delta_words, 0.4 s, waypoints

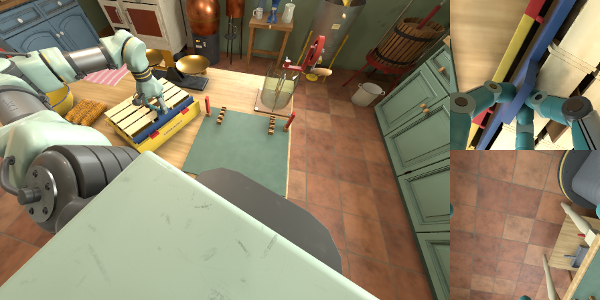R 531 265 -88, 0 100 0, -85 0 53, 142, tips 0 -82 147, 71 41 147, -71 41 147. L -277 468 480, 3 100 -2, -94 2 -33, 4, tips 0 6 146, 15 -10 146, -6 -3 145. Base. Head 32 59. Camera 1402, 0 86 51, 100 0 0

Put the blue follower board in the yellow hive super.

R right 0 tipaway 0t500500500m500500500 L down 1 open 5t500503500i503499500m497498501 B500500500 E500500
